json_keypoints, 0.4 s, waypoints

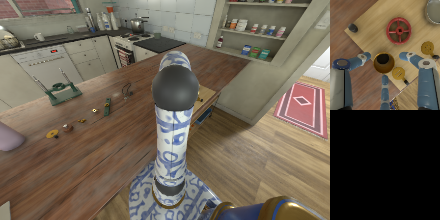R 368 -371 104, 20 -28 -94, -93 -36 -9, 74, tips 0 -45 147, 39 23 146, -39 23 147. Base. Head -46 46. Camera -4 93 556, 48 -50 -72, -72 -69 0
{"arm": {"points": [343.5, -337.4, 216.3, 411.5, -354.6, 108.1, 324.2, -388.0, 99.4], "thumb": [0.0, -45.0, 146.6], "index": [39.1, 22.6, 146.2], "middle": [-38.5, 22.6, 146.6]}, "base": [0.0, 0.0, 0.000], "head": [-0.807, 0.798]}

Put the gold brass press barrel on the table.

{"arm": {"points": [343.4, -338.1, 187.5, 410.5, -355.9, 79.6, 326.0, -387.4, 70.4], "thumb": [0.0, -41.9, 146.6], "index": [37.1, 21.6, 146.1], "middle": [-36.6, 20.5, 146.6]}, "base": [0.0, 0.2, 0.000], "head": [-0.804, 0.798]}
